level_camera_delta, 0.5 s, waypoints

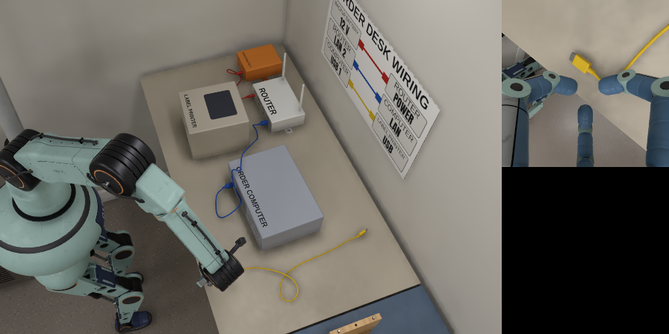R -94 1262 509, -15 90 41, 30 44 -84, 29, tips 0 -18 136, 21 12 132, -21 12 132. Base. Camera 1308, 1 83 56, 100 -1 0

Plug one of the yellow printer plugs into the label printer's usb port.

R500500500500500499498t500536476i500500500m500500500 B500500500
